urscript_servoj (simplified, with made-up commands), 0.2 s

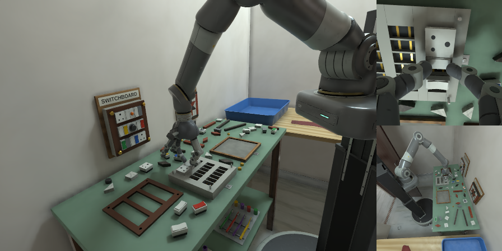R joints -21 55 -43 108 45 48 -30, 561 -113 893, -1 1 -100, 78 -62 -1, 21, tips 0 -23 174, 30 116 164, 0 21 177, -30 116 165. Torso joints 870. Base. Camera 532 603 1291, 2 -94 -33, -100 0 -8
servoj([-0.3689, 0.9656, -0.7428, 1.8862, 0.7804, 0.8462, -0.5323])
rq_move(220)
set_thumb([0.000, -0.023, 0.174])
set_index([0.030, 0.116, 0.164])
set_middle([0.000, 0.021, 0.177])
set_ring([-0.030, 0.116, 0.165])
set_torso([0.870])
set_base([0.000, 0.000, 0.0000])

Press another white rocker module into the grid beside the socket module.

servoj([-0.3860, 0.9006, -0.7764, 1.9315, 0.7390, 0.8544, -0.5335])
rq_move(159)
set_thumb([0.000, -0.041, 0.176])
set_index([0.030, 0.125, 0.156])
set_middle([0.000, 0.039, 0.178])
set_ring([-0.030, 0.124, 0.157])
set_base([0.000, 0.000, 0.0005])
